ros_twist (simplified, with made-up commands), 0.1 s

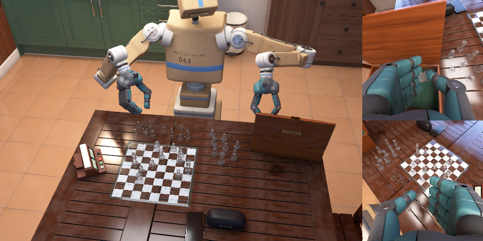R 576 -199 205, 43 44 -79, 70 -71 -1, 33, tips 0 -31 181, 43 28 184, 14 28 184, -14 28 184, -43 28 184. L 550 397 179, 65 10 -76, -5 -98 -17, 8, tips 0 21 180, 43 -13 183, 14 -13 183, -14 -13 183, -43 -13 183. Camera 1947 221 1353, -74 -12 -66, -14 99 -2

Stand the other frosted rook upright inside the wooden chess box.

right_twist: {linear: {x: 0.000, y: 0.000, z: 0.000}, angular: {x: 0.00, y: 0.00, z: 0.00}}
right_gripper: {position: 0.033}
right_thumb: {thumb_x: 0.000, thumb_y: 0.000, thumb_z: 0.000}
right_index: {index_x: 0.000, index_y: 0.000, index_z: 0.000}
right_middle: {middle_x: 0.000, middle_y: 0.000, middle_z: 0.000}
right_ring: {ring_x: 0.000, ring_y: 0.000, ring_z: 0.000}
right_little: {little_x: 0.000, little_y: 0.000, little_z: 0.000}
left_twist: {linear: {x: 0.014, y: 0.162, z: -0.043}, angular: {x: -0.03, y: 0.21, z: 0.63}}
left_gripper: {position: 0.000}
left_thumb: {thumb_x: 0.000, thumb_y: 0.005, thumb_z: 0.010}
left_index: {index_x: 0.000, index_y: 0.000, index_z: 0.000}
left_middle: {middle_x: 0.000, middle_y: 0.000, middle_z: 0.000}
left_ring: {ring_x: 0.000, ring_y: 0.000, ring_z: 0.000}
left_little: {little_x: 0.000, little_y: 0.000, little_z: 0.000}
